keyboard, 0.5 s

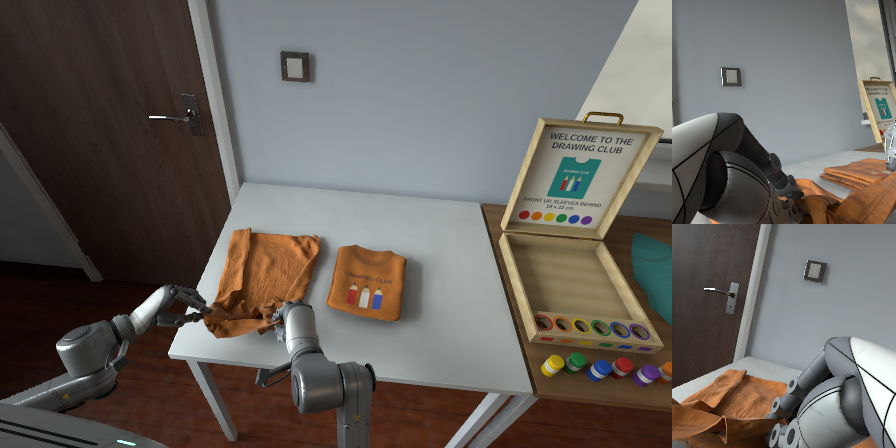R -101 751 453, -42 78 47, 9 -48 87, 0, tips 17 41 135, 25 54 136, 8 54 137, -11 51 132. L -278 752 476, 73 63 26, -25 61 -75, 0, tips 17 -40 136, 25 -54 136, 3 -50 135, -12 -50 131. Base. Camera 863, 3 70 72, 100 -4 0

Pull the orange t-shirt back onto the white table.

R> a2 f29 s25 i2 L> a4 f28 s23 i4 e2
